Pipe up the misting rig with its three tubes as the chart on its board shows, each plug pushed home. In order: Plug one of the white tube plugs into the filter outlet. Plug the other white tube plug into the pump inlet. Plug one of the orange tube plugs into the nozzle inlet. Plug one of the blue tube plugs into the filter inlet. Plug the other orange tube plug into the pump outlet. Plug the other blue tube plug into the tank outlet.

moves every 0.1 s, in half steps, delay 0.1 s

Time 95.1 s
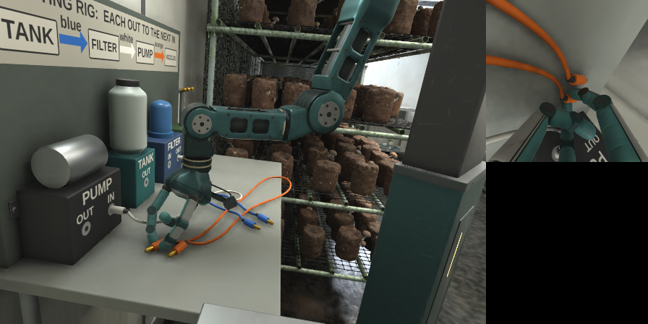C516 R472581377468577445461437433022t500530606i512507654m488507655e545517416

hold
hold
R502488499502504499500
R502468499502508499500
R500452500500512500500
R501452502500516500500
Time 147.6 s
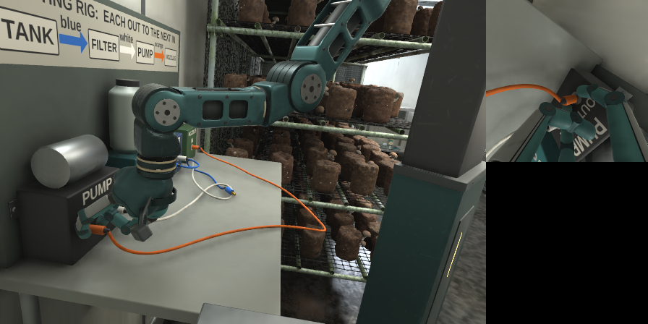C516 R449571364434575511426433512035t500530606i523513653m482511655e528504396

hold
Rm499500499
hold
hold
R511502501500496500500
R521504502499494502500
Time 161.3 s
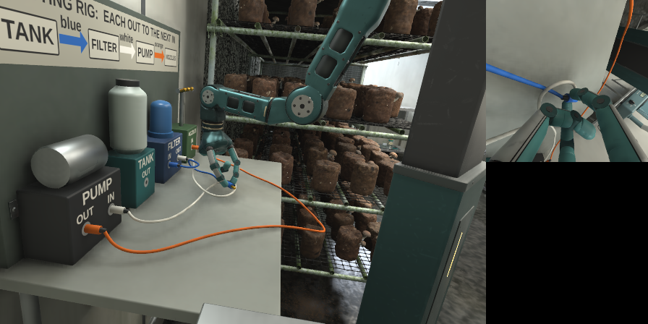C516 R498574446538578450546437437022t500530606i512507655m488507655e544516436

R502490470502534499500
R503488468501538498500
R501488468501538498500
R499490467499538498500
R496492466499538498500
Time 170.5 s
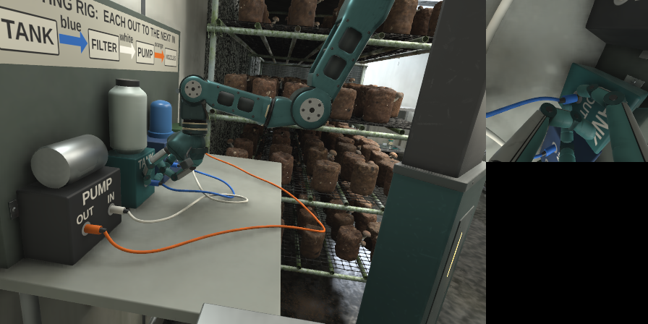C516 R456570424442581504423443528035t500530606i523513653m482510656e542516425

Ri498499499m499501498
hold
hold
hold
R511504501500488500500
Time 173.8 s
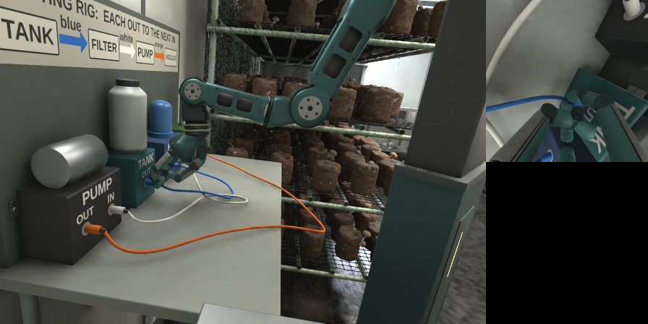C516 R458572424444583495418446518017t500530606i509505649m491505649e540516426

R461496509
R460496505
R463498502
R482496501
R500496500
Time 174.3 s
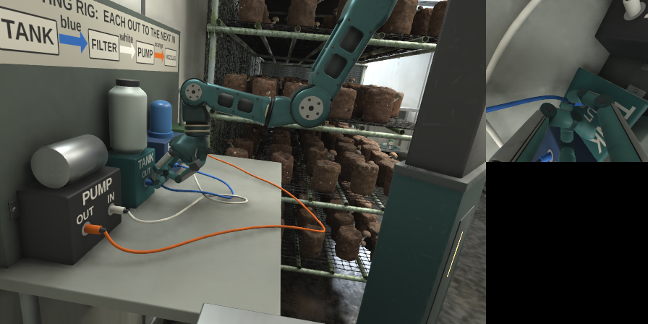C516 R458572424443582495419445517016t500530606i509505649m491505649e540516426

R502498499
R502498499
hold
hold
Ri492495493m508496493
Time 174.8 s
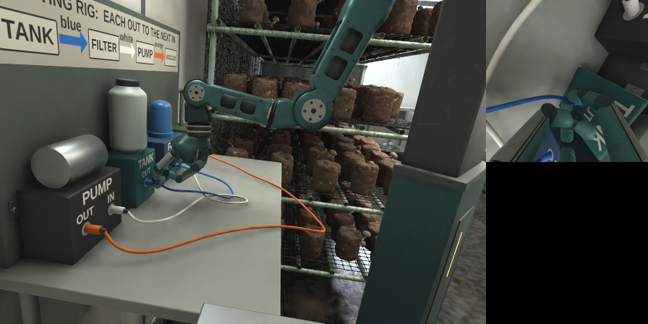C516 R458571424441581495420443517017t500530606i509505650m491505650e544517426

Ri513507498m487507498
hold
Ri513507497m487507497
Ri508505501m491505501
Ri501501504m499501504
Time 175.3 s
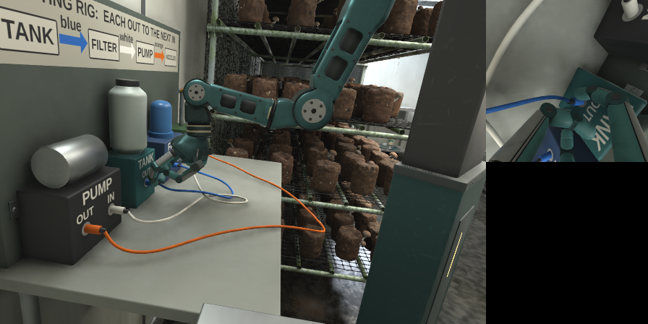C516 R458571424441581495420443517036t500530606i521512647m479512647e544517426

Ri497499505m503498505
hold
hold
Ri498499501m502499501
hold
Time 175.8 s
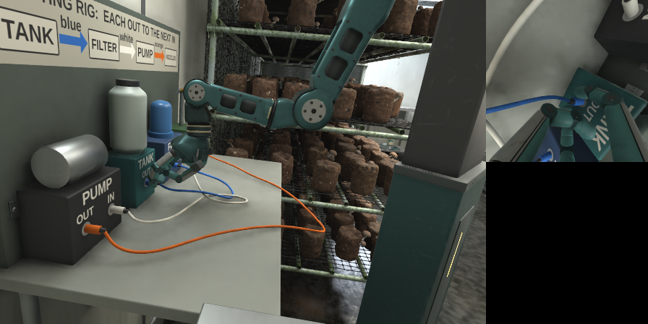C516 R458571424441581495420443517034t500530606i520511652m480511652e544517426

hold
R506482500
R515464500
R527452500504500507500
R541452498508500514500
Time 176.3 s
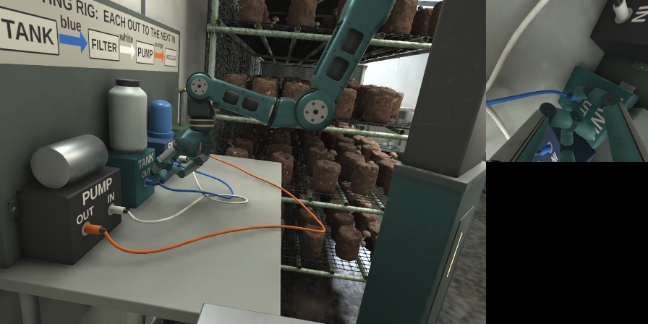C516 R460567424441581495420442517033t500530606i519511653m481511653e545517426

R554454499512498519500
R560456499512496521500
R568458499513496523500
R577460499511498524500
R581464499511498522500
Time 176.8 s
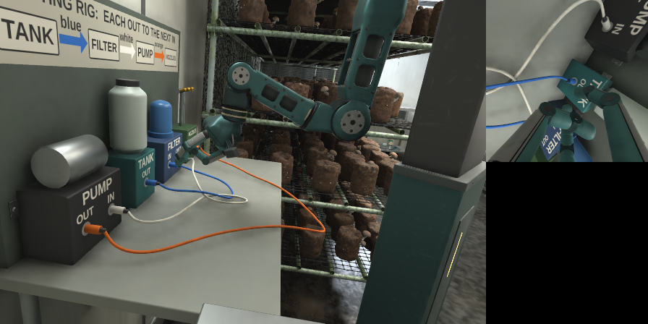C516 R475555424428569502431428509033t500530606i519511653m481511653e565521424

R577468500509498516500
R561476501505498511500
R542484500504500507500
R521492500
hold
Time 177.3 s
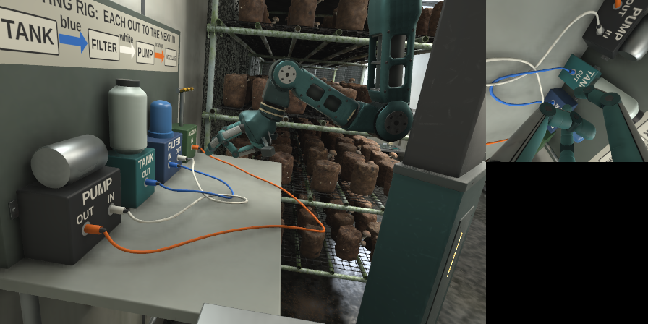C516 R491548424420560505440420503033t500530606i519511653m481511653e588519425

hold
R498502501
hold
hold
hold
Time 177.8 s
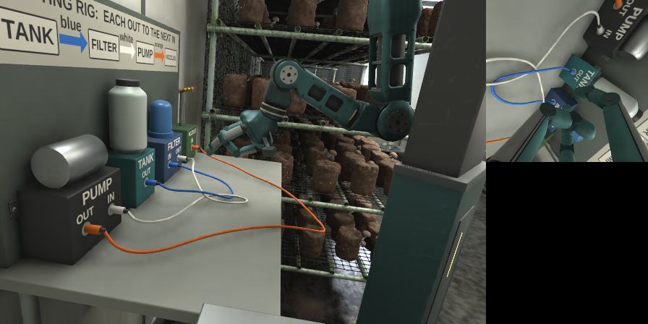C516 R491548424420560505440420503033t500530606i519511653m481511653e589519425

hold
hold
hold
hold
hold
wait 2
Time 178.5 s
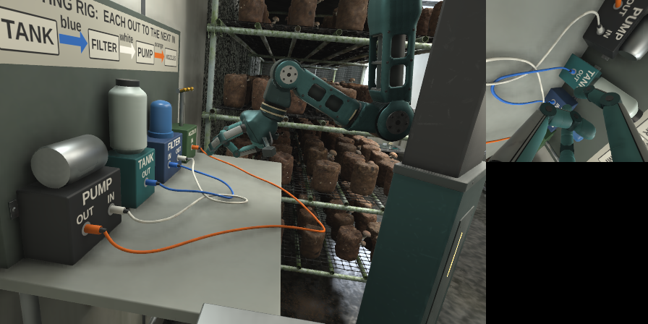C516 R491548424420560505440420503033t500530606i519511653m481511653e589519425

hold
hold
hold
hold
hold
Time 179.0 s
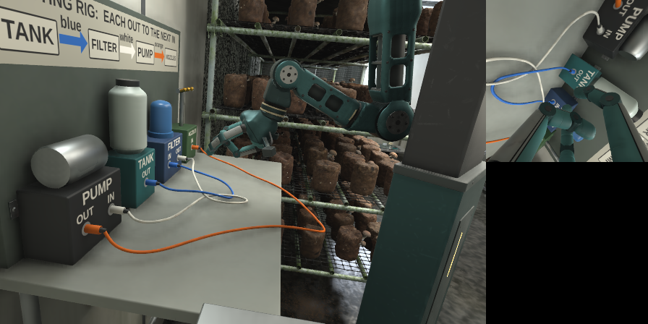C516 R491548424420560505440420503033t500530606i519511653m481511653e589519425

done
